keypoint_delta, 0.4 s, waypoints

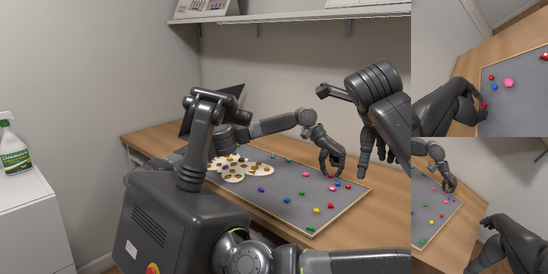R 353 317 597, 0 100 0, 77 0 63, 96, tips 15 -12 123, 21 106 124, 4 106 125, -13 107 122, -28 104 102. L 419 532 959, 0 100 1, -90 0 43, 12, tips 15 -28 125, 15 -65 126, 6 -43 74, -10 -40 66, -21 -39 60. Base. Camera 561, -2 36 93, 100 6 0

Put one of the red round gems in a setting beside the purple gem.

R500500500 L499508500508499497494499503t499495500i500505500m500499500r499500500l500499500 B500500500
